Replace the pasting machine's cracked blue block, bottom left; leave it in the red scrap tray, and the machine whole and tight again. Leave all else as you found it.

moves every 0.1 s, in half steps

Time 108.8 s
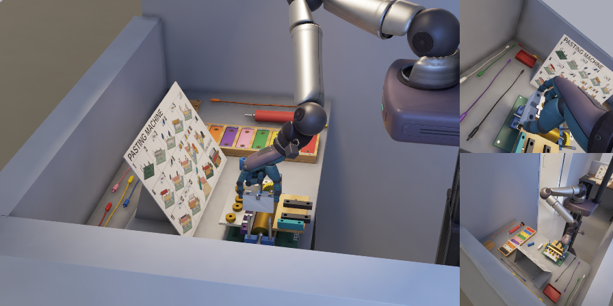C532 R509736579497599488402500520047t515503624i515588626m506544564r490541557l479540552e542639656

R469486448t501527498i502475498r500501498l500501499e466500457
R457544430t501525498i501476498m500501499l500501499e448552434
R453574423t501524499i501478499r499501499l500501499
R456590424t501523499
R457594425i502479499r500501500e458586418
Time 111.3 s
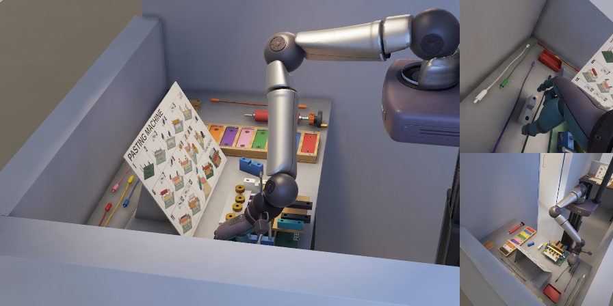C532 R492766552497599488402500520059t515496624i515597625m506544568r490542560l479539554e528663627

R539394545504500498500m500500505r500498504l500500502e508422554
R563426571506500499500m500499504r500499505l500500502e520438569
R580456589508500498500r500501503e529452577
R590472600508500498500r500500502l501500502e538464582
R592476604508500498500m500500501r500500501e542466577
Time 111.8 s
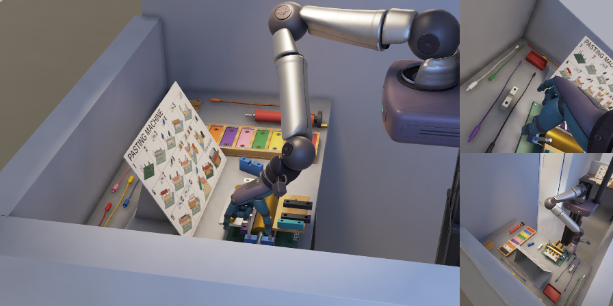C532 R504750566498600492402500520059t515496624i515597625m506543574r490540565l479539558e532650641

R593478603508500498500l500500502e546462580
R593480603e552460579
R593480603507500496500l500500501e555460573
R591490602507500496500e558466569
R587508595508500498500e553484560
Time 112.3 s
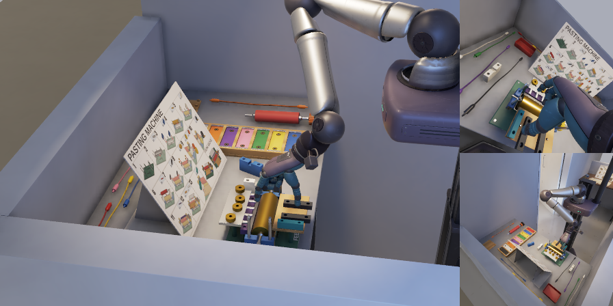C532 R523746588499600497402500520059t515496624i515597625m506543574r490540566l478539559e543642657

R571542576506500499500e541520544
R543580545
R520602521e506582504
R507600505e497582490
R504574500e499564489
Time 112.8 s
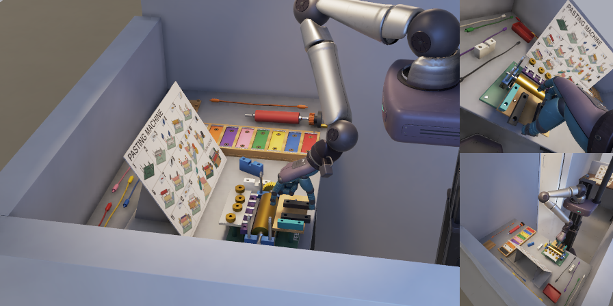C532 R532761598500600500402500520059t515496624i515597625m506543574r490540566l478539559e548653662

R504542498e498536492
Re502516499
hold
hold
Ri501501500
